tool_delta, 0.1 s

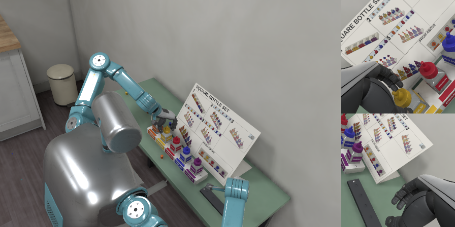R 288 938 602, 0 100 0, 52 1 86, 25, tips 15 27 124, 24 67 125, 6 66 125. L 40 986 1003, -1 100 0, -87 -1 -48, 44, tips 15 -17 124, 23 -77 126, 7 -76 126. Base. Camera 1092, 4 66 75, 100 -6 0

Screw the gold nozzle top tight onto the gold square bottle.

R500500500500500500501t500500500i500500500m500500500 L500499500500500446500t500500500i500500500m500500500
